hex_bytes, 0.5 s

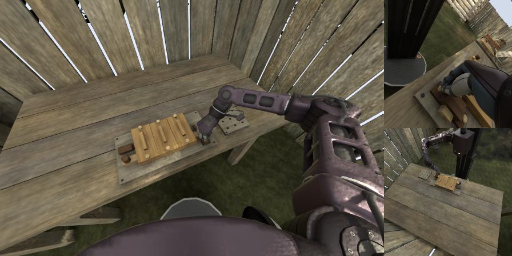R 62 479 288, 0 100 1, -78 1 -63, 0, tips 13 34 104, 20 42 105, 5 41 104, -8 34 55, -18 33 50. Base. Camera 537, 0 82 58, 100 0 0

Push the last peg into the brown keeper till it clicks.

81380A8BB800800800FFF8088008008017ED7FC7F97F17FD8008097E18008007E68017FF7FD
